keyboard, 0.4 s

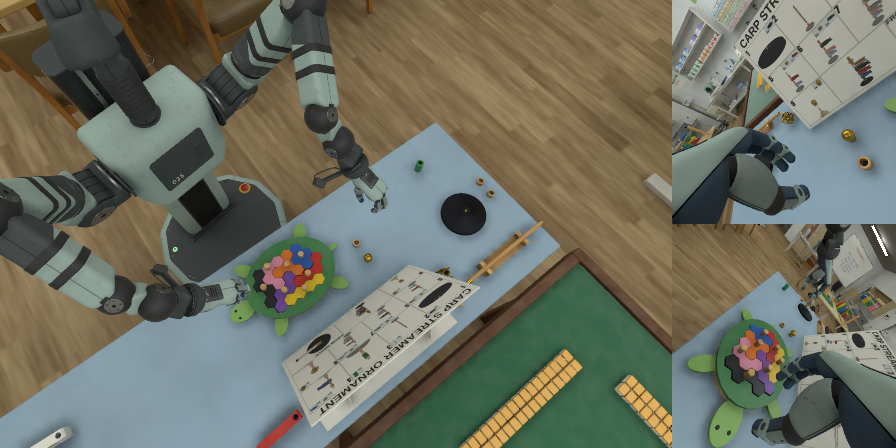R -244 930 189, 1 100 -1, 92 0 38, 48, tips 13 9 105, 20 69 106, 5 70 105, -8 34 55. L 82 923 419, 1 100 0, -84 1 55, 26, tips 13 -20 105, 20 -59 105, 6 -59 105, -8 -33 55. Base. Camera 1797, 0 93 37, 100 0 0

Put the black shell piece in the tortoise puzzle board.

R> a7 r6 s6 L> x1
